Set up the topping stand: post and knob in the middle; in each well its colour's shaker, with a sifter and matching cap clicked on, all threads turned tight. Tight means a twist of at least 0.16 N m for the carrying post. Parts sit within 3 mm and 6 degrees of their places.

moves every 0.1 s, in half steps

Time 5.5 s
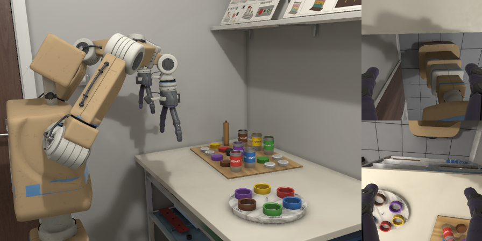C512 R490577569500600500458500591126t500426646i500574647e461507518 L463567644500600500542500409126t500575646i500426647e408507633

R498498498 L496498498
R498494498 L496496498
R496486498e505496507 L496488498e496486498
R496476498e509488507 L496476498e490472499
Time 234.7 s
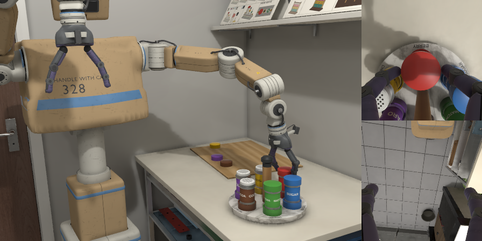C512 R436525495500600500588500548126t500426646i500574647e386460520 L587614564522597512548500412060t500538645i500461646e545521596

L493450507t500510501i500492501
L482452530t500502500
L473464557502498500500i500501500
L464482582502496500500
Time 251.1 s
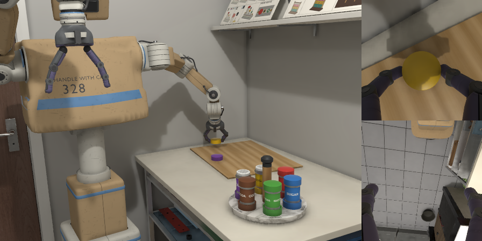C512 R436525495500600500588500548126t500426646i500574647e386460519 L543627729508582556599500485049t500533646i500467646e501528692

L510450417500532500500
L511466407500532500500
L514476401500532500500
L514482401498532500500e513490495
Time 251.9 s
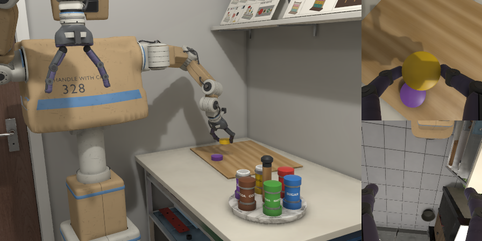C512 R436525495500600500588500548126t500426646i500574647e386460519 L550618686534582545580500440049t500532645i500467646e506520691

L514486401500532500500e552514474
L514486401500532500500e563514465
L514484401500532500500
L514482401500532500500e597490431
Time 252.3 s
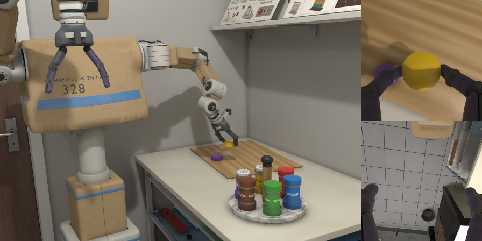C512 R436525495500600500588500548126t500426646i500574647e386460519 L554615664545582536563500422049t500532645i500467646e519522684

L516484401500532500500e608476406
L514486401500532502500e600474393
L512486401500530502500e579492399
L512486401500530502500e558504408
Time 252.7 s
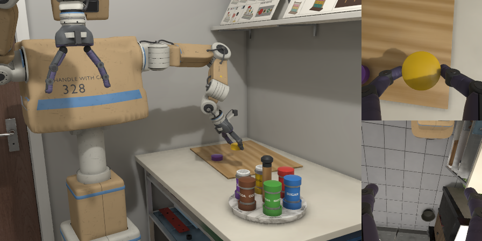C512 R436525495500600500588500548126t500426646i500574647e386460519 L558612642551583524542500409049t500532645i500467646e539518663

L514484401500532500500e542508419
L512486403500532500500e533508429
L514484403500532500500e522506436
L516484403500532498500
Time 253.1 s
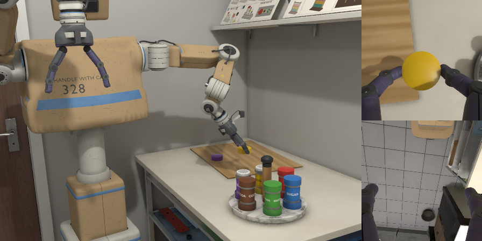C512 R436525495500600500588500548126t500426646i500574647e386460519 L561610622555583512522500402049t500532645i500467646e547519647

L516484403500532498500
L514482401500532500500
L512484403500532500500
L514484401498532500500
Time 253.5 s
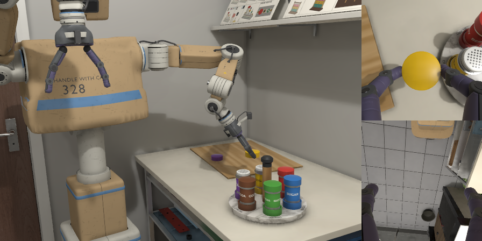C512 R436525495500600500588500548126t500426646i500574647e386460520 L565607597556583498495501400049t500532645i500467646e550519636

L514488401498532500500
L514492405498532500500
L511500423498526500500
L507506446498516500500
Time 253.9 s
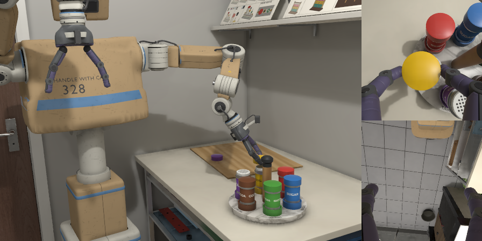C512 R436525495500600500588500548126t500426646i500574647e386460520 L568607579555583487476501403049t500532645i500467646e550519630

L501504474498508500500
hold
hold
hold
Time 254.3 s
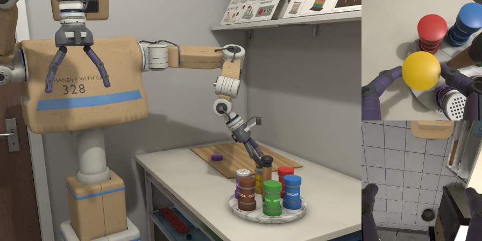C512 R436525495500600500588500548126t500426646i500574647e386460520 L569608576554583484472500404049t500532645i500467646e551520628

hold
hold
hold
L496496503
hold
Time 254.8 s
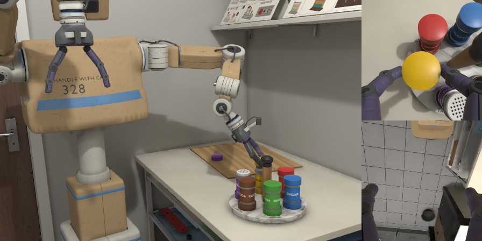C512 R436525495500600500588500548126t500426646i500574647e386460520 L569608576554583484472500404049t500532645i500467646e550520629

hold
hold
L496502500
L496514500
L498520500
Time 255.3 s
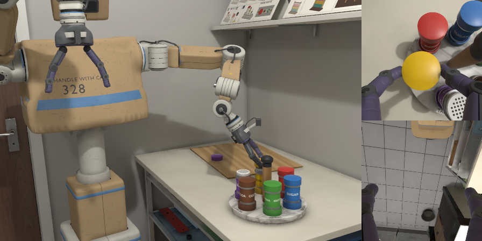C512 R436525495500600500588500548126t500426646i500574647e386460520 L569609576554583484472500404049t500532645i500467646e550520628

L498522502
L496520502
L496516502
L496516502
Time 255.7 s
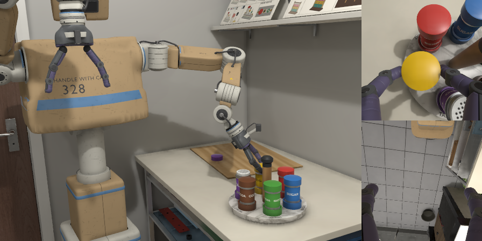C512 R435525495500600500588500548126t500426646i500574647e386460520 L569613576555582484473500404049t500532645i500467646e550522627

L496518502
hold
hold
L498516504
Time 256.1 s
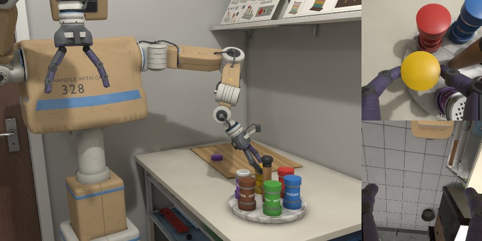C512 R435525495500600500588500548126t500426646i500574647e386460520 L569614576555582484472500404048t500531645i500466645e550523627

hold
hold
hold
L496508503t500477493i500535489
L496502503t500492498i500513498
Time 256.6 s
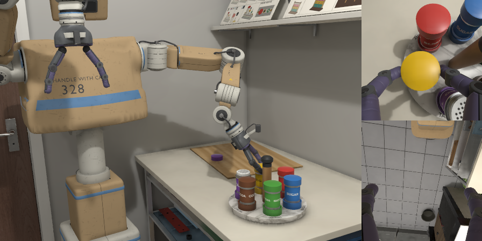C512 R435525495500600500588500548126t500426646i500574647e386460520 L569614576555582484472500404049t500531645i500466646e550523627

L498502504t500501500i500499500
L498500504t500503500i500498500
L496498503t500504500i500496500
L496490503t500514501i500487501
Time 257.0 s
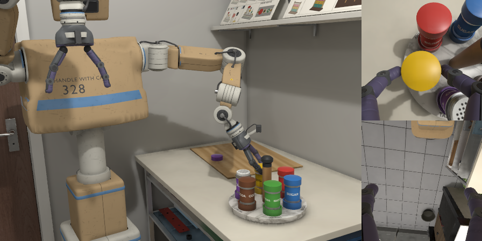C512 R436525495500600500588500548126t500426646i500574647e386460520 L569614576554583484472500404057t500536645i500463646e550522628

L496470502t500516501i500488501
L493452505t500510501i500493501
L488452529500498500500t500502500
L479462556502494500500
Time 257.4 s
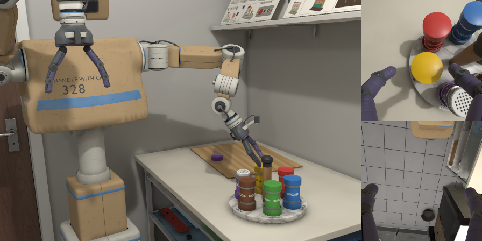C512 R436525495500600500588500548126t500426646i500574647e386460520 L567606580554583485473500404078t500548646i500453647e550519632

L474480577502486504500
L471496591501476506500
L470508597503472508500
L470512597503472508500
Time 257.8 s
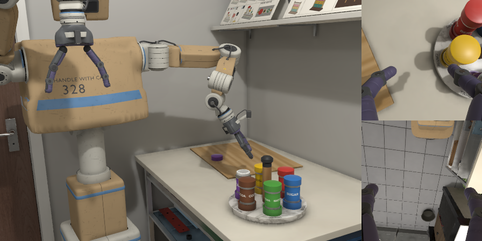C512 R436525495500600500588500548126t500426646i500574647e386460520 L562606600551586494490500401077t500547646i500454647e548519643

L472514597503472508500
L472516595501472508500
L470516595501472508500
L470516595501472508500
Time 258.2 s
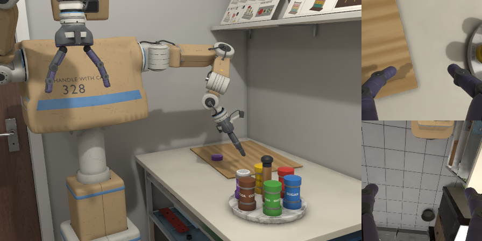C512 R436525495500600500588500548126t500426646i500574647e386460520 L556610622546589505511500401077t500547646i500454647e543518657

L472516595499472508500e448488580
L472516595499472508500
L471516593497472508500
L472516597497474508500e421486583
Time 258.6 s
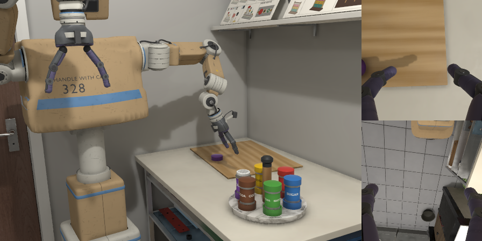C512 R436525495500600500588500548126t500426646i500574647e386460519 L550614643539591514532500405077t500547646i500454647e531514674

L472514593497474508500e417490572
Re504500502 L472514595495472507500e418488561
L472516593495474507500e426488547
L474518596495474507500e429490538
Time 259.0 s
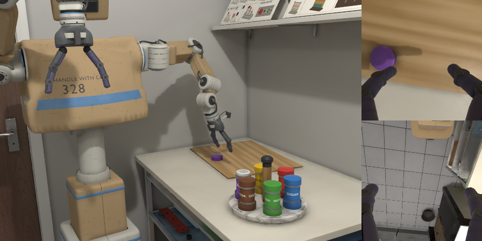C512 R436525495500600500588500548126t500426646i500574647e386460519 L544619664530594518550500414077t500547646i500454647e513512688

L472520595495474507500e438492529
L472524593495474505500e447498522
L477526574496478503500e462510515
L484524550498486504500e481514508
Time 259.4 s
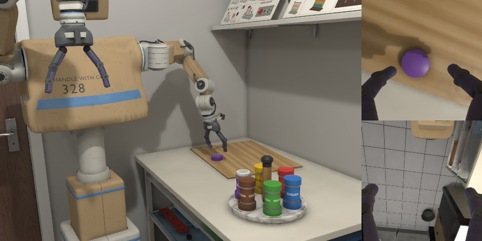C512 R435525495500600500588500548126t500426646i500574647e386460519 L540625682523595520565500424077t500547646i500454647e501512693

L491514525500494502500
hold
hold
hold
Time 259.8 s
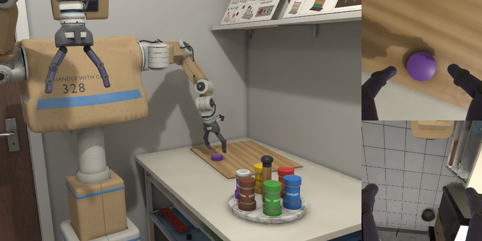C512 R436525495500600500588500548126t500426646i500574647e386460519 L539626683522596520566501425077t500547646i500454647e500513693

L498512502t500495500i500505500
L500528502
L500534502t500495500
L498530502t500495500i500505500
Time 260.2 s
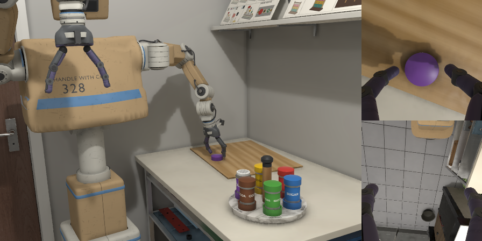C512 R436525495500600500588500548126t500426646i500574647e386460519 L539633684522596520566501425068t500542646i500458647e502517693

L498524500t500495500i500505500e492528503
L498516500t500495500i500505500e483528504
L496508502t500495500i500505500
Lt500495500i500505500
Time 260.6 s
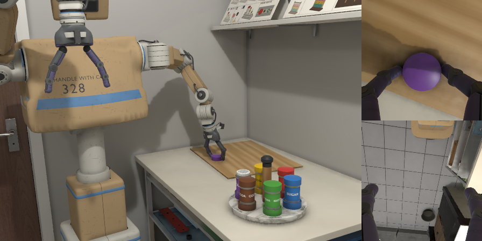C512 R435525495500600500588500548126t500426646i500574647e386460519 L539636684522595520566501425056t500536646i500463647e500522693

Lt500495500i500505500
Lt500495500i500505500
Lt500499500i500501500
Lt500490498i500517496
L498496500t500478494i500534489
L498480496498502500500t500469489i500545481
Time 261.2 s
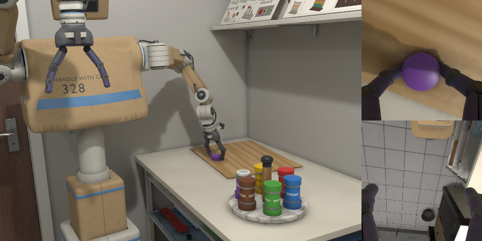C512 R436525495500600500588500548126t500426646i500574647e386460519 L539636684522596520566501425049t500532646i500467646e500522693

L500460486498506500500t500469488i500543482
L499452456500516500500t500468488i500544481
L503454422500526498500e525478493
L508458404500530500500e542488485
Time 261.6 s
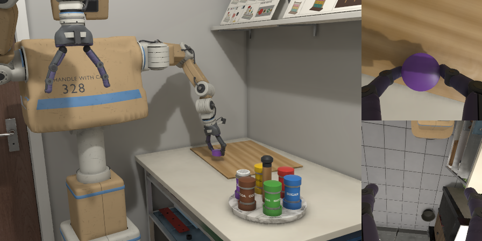C512 R435525495500600500588500548126t500426646i500574647e386460519 L540627674525596517557500418047t500531646i500467646e503516693

L510466402500530500500e555496479
L508470398500532500500e566500468
L508470398500532500500e575502461
L506472400500530500500e582504452
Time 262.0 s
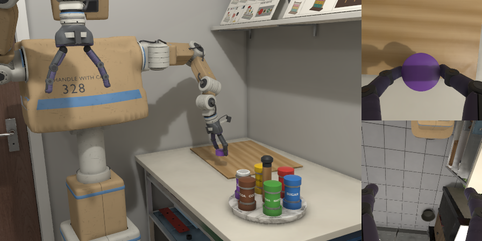C512 R436525495500600500588500548126t500426646i500574647e386460519 L543620652528595511536500407047t500531646i500467646e516515686

L507472396500532500500e584508436
L508472400500532500500
L508470398500532500500
L508472400500530500500
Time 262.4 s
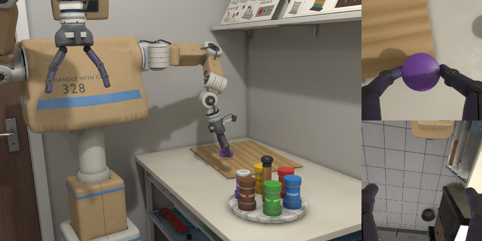C512 R436525495500600500588500548126t500426646i500574647e386460519 L545614629530595503512500401047t500531646i500467646e534516671

L506472400500530500500
L508472400500530500500
L508472398500532500500
L508470398500532500500
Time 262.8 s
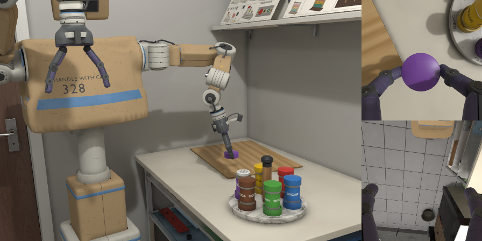C512 R436525495500600500588500548126t500426646i500574647e386460519 L547609606529596496488500401047t500531646i500467646e545517651

L508470400500530500500
L508472398500530500500e522486416
L506476400500530500500
L509482396500532500500
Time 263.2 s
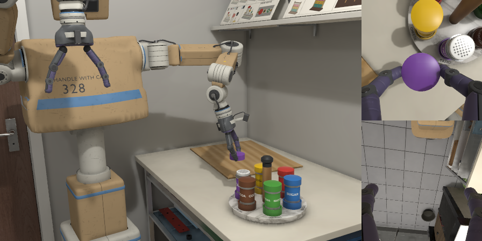C512 R436525495500600500588500548126t500426646i500574647e386459519 L549604583528596490465500406047t500531646i500467646e550515633

L508494402500530500500
L505512426498524498500
L502526452498516498500
L498520480498508500500
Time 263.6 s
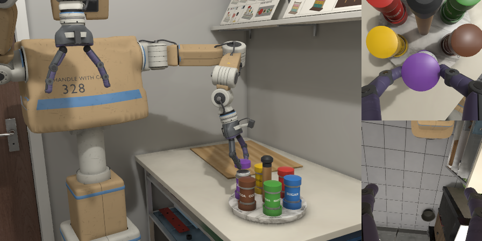C512 R436525495500600500588500548126t500426646i500574647e385459519 L551606566526596486449501414047t500531646i500467646e551516621

hold
L498498504
hold
L498498502
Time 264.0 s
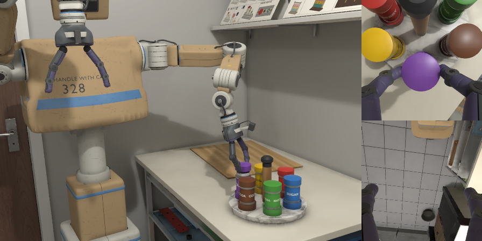C512 R436525495500600500588500548126t500426646i500574647e385459519 L551608566525596485448500414047t500531646i500467646e551516621

L498506500
L498516500
L498522502
L496522502
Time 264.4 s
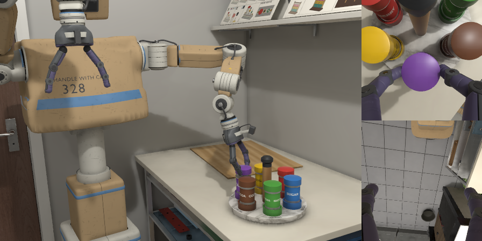C512 R436525495500600500588500548126t500426646i500574647e385459519 L551611566525596485449500414047t500531646i500467646e551518620

L496518502
L496516502
L498516504
L498518504
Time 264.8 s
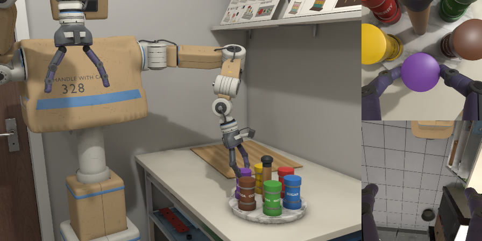C512 R435525495500600500588500548126t500426646i500574647e386459519 L551614565526595484449500414047t500530645i500467646e551520620

hold
L498516504
hold
hold
L497506506t500484496i500525494
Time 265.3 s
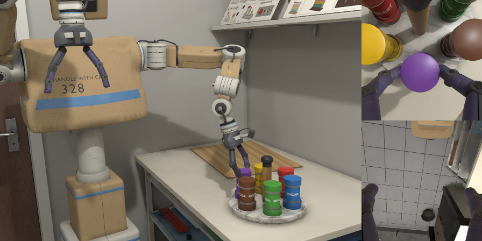C512 R435525495500600500588500548126t500426646i500574647e386460519 L551614565526595484449500414047t500530645i500466646e550520619

L497500506t500501500i500501500
L498500504t500502500i500498500
L498498504t500503500i500496500
L498496504t500511500i500490500
